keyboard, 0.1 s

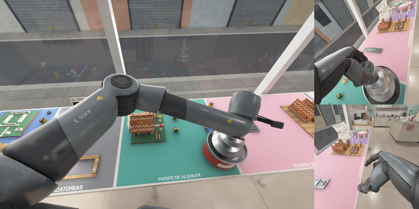R 635 477 144, 6 81 58, 99 0 -10, 42, tips 17 7 123, 27 86 125, 6 44 75, -13 40 67. L 361 450 305, 17 98 -11, -59 2 -81, 40, tips 16 -17 123, 26 -74 124, 6 -73 125, -14 -43 56. Base. Camera 729, 0 72 69, 100 0 0

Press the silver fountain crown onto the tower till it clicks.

L> f3 x15
